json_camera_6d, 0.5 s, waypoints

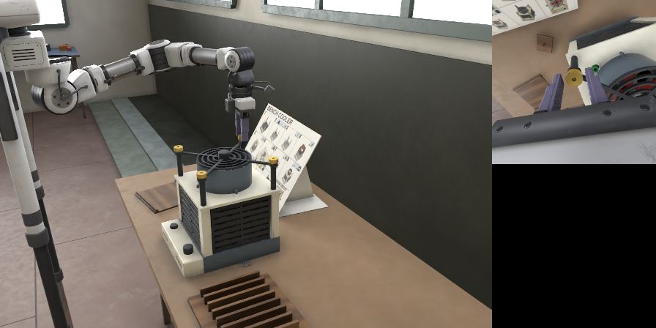R -11 -88 1302, 2 92 40, 33 37 -87, 35. Base. Camera 725, -2 -92 -40
{"arm": {"position": [-0.011, -0.088, 1.302], "rotation": [0.944, -0.149, 0.293, 0.328, 0.368, -0.870], "gripper": 0.035}, "base": [0.000, 0.000, 0.000]}

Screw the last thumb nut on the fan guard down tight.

{"arm": {"position": [-0.012, -0.089, 1.303], "rotation": [0.627, -0.320, 0.710, 0.779, 0.233, -0.583], "gripper": 0.014}, "base": [0.000, 0.000, 0.000]}
